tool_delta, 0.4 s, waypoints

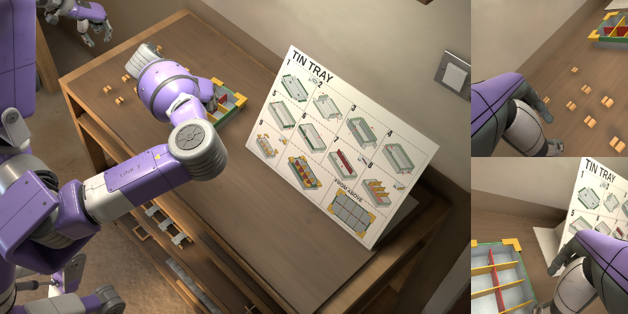R -98 1046 934, 3 99 10, 100 -4 6, 28, tips 15 17 125, 15 77 126, 6 43 74, -10 40 66. L -389 1036 1175, 0 100 0, -91 0 -42, 14, tips 15 -26 124, 15 -68 126, 6 -43 74, -10 -40 66. Base. Camera 1184, -1 80 60, 100 1 0

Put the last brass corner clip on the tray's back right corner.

R470497488505490481501t500500500i500499500m500500499r500500500 L500500500t500500500i500500500m500500499r500500500 B500500500
